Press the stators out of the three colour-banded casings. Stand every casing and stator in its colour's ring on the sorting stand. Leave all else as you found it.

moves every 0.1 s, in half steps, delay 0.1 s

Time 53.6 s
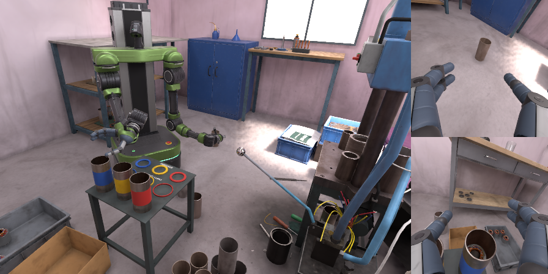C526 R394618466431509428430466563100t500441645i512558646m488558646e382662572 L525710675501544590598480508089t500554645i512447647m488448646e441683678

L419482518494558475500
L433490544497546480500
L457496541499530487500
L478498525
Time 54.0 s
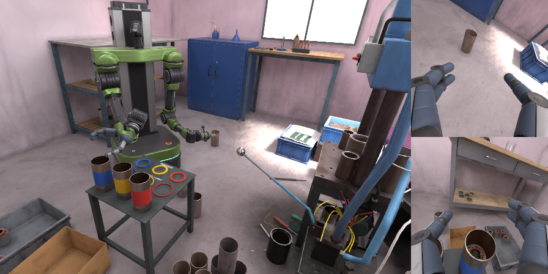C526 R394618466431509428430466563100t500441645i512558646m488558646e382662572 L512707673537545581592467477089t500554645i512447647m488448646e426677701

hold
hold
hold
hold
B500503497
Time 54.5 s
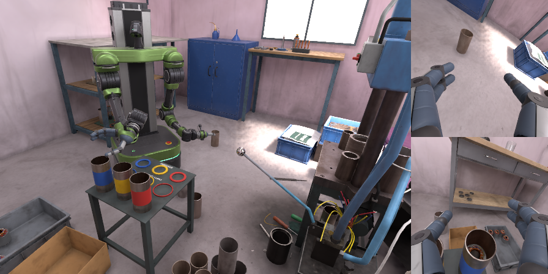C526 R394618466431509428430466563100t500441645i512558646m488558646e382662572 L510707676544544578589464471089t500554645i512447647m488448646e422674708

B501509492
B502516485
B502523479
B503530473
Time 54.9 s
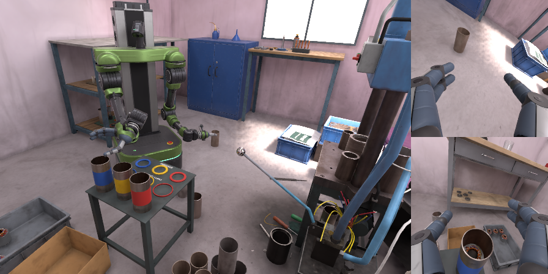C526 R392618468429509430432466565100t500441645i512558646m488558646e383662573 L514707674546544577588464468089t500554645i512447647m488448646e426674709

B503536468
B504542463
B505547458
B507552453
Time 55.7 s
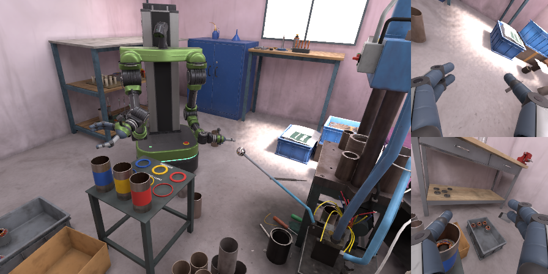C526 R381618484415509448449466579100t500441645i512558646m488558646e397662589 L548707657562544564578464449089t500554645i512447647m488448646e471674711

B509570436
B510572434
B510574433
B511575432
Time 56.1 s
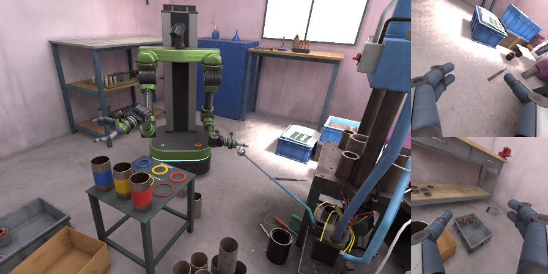C526 R375618499407509465464466587100t500441645i512558646m488558646e411662599 L571707638573544552567464435089t500554645i512447647m488448646e506674705

B511575432
B510575432
B510574433
B510572434
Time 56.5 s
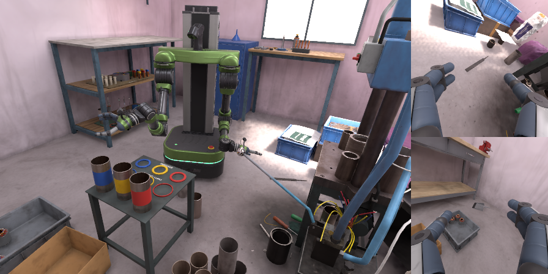C526 R373618515402509484482466592100t500441645i512558646m488558646e427662607 L592707613582544536553464423089t500554645i512447647m488448646e541674691

B510569437
B509566439
B508563442
B507560446
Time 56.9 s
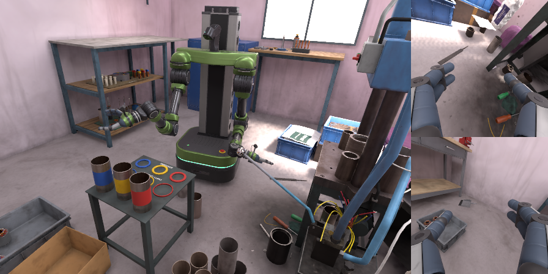C526 R373618533401509505501466594100t500441645i512558646m488558646e443662611 L608707583588544518536464414089t500554645i512447647m488448646e571674673

B506556450
B506551454
B505545459
B505539465
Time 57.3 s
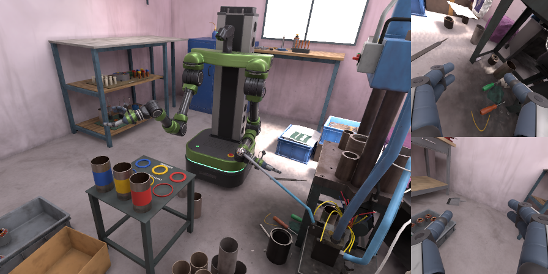C526 R376618545402509519515466593100t500441645i512558646m488558646e457662612 L615707561589544506523464410089t500554645i512447647m488448646e592674654

B504533470
B503527475
B501521481
B501514487
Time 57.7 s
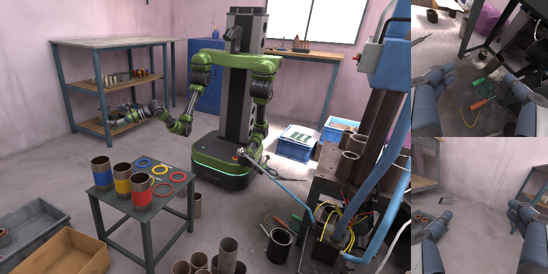C526 R378618552404509527523466591100t500441645i512558646m488558646e465662612 L617707547590544498516464408089t500554645i512447647m488448646e604674641

B500507494
hold
hold
hold
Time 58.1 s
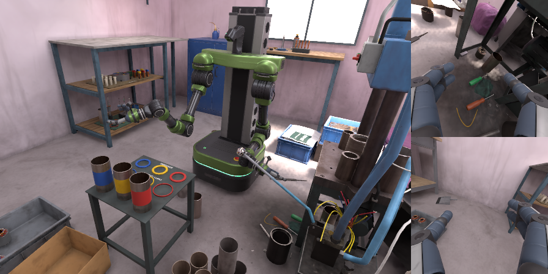C526 R378618553405509529524466591100t500441645i512558646m488558646e467662611 L618707545590544497514464408089t500554645i512447647m488448646e607674638

hold
L498500497500498500500
L488502481500486504500
L477504463503472508500
L478504443506452510500
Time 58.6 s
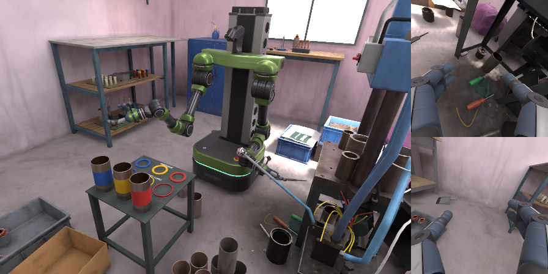C526 R378618553405509529524466591100t500441645i512558646m488558646e467662611 L618707544590544498516464408089t500554645i512447647m488448646e606675636

L493498432509436511500
L535492428511426503500
L582488435514426492500
L625490450515438479500
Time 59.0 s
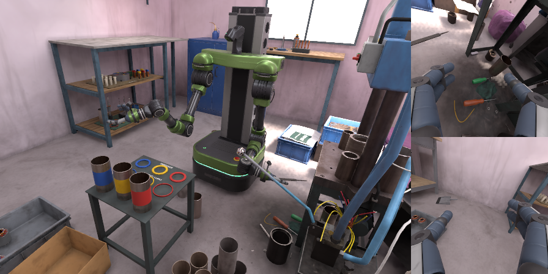C526 R378618553405509529524466591100t500441645i512558646m488558646e467662611 L616707535584548527545469416089t500554645i512447647m488448646e592682616

L653496466516454469500
L668506478517476463500
L672516485521496461500
L668534482526518462500
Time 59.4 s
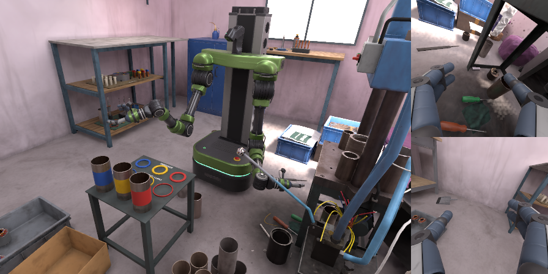C526 R378618553405509529524466591100t500441645i512558646m488558646e467662611 L637706529577533555564468430089t500554645i512447647m488448646e588682596

L659552476532534468500
L638580464537552479500
L610604453541564491500
L573632447544570506500
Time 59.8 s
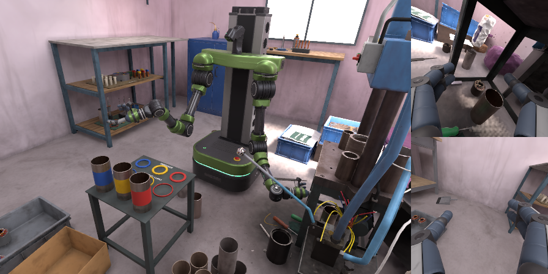C526 R378618553405509529524466591100t500441645i512558646m488558646e467662611 L663712524587510548549469419089t500554645i512447647m488448646e591682591

L540644444544570517500
L514636454538560523500
L497612464529546524500
L492574479518530517500
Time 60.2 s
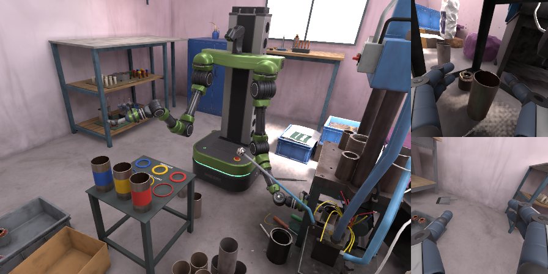C526 R378618553405509529524466591100t500441645i512558646m488558646e467662611 L674732515598506517517491402089t500554645i512447647m488448646e593681590

L494540490
hold
hold
hold
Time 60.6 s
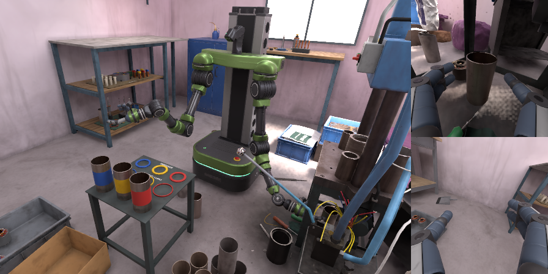C526 R378618553405509529524466591100t500441645i512558646m488558646e467662611 L673742512599512505505500400089t500554645i512447647m488448646e593681590

L498498501
L519502500
L557512500
L590520500
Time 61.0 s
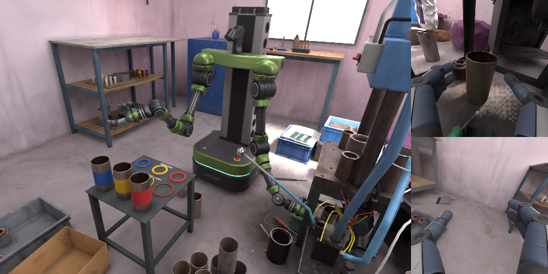C526 R378618553405509529524466591100t500441645i512558646m488558646e467662611 L674742512599512505505500400089t500554645i512447647m488448646e593681590

L604526504
L600522506t500491500i500508500m500509500
L589516506t500488500i500512500m500513500
L576510504t500488500
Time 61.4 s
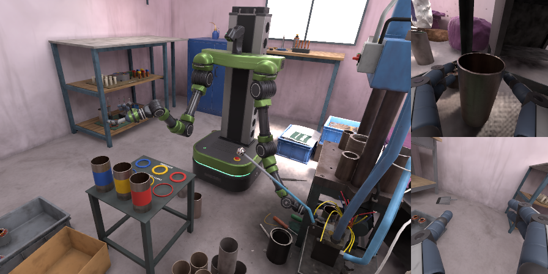C526 R378618553405509529524466591100t500441645i512558646m488558646e467662611 L689746512599512505505500400082t500550646i512450647m488451646e601679580

L561508504t500497500i500502500m500503500
L544504503t500485498i500511499m500511499
Lt500472494i500521497m500521497
Lt500462488i500530493m500530493
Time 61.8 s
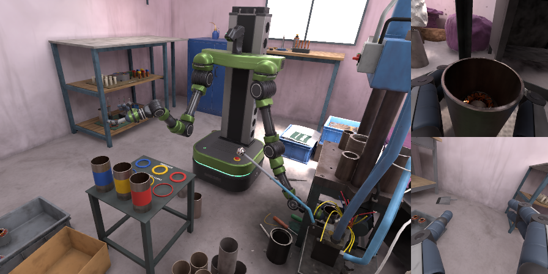C526 R378618553405509529524466591100t500441645i512558646m488558646e467662611 L699748512599512505505500400059t500538645i512461647m488462646e611674571

L504498502t500507501i500497500m500496501
Lt500499502i500499502m500498502
Lt500484497i500504501m500507500
Lt500468489i500523495m500523494
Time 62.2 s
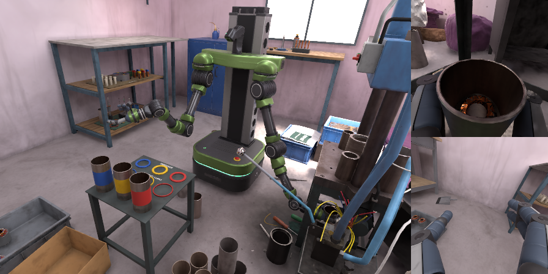C526 R378618553405509529524466591100t500441645i512558646m488558646e467662611 L700748512599512505505500400044t500531645i512470646m488470646e613673570

Lt500466485i500526492m500525492
Li500520494m500519494
Lt500469486i500513496m500516495
Li500511498m500515496
hold
